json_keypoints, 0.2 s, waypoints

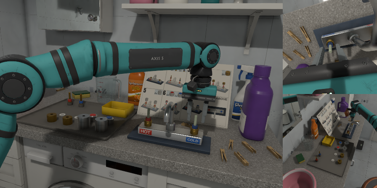R 679 -519 104, 0 0 -100, -9 100 0, 38. Camera -70 -622 381, 89 38 -26, 40 -91 4
{"arm": {"points": [678.6, -519.0, 223.9, 681.3, -548.0, 103.9, 676.4, -489.9, 103.9]}}

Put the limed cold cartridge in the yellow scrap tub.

{"arm": {"points": [678.8, -518.9, 221.6, 682.1, -548.0, 101.6, 676.2, -489.9, 101.6]}}
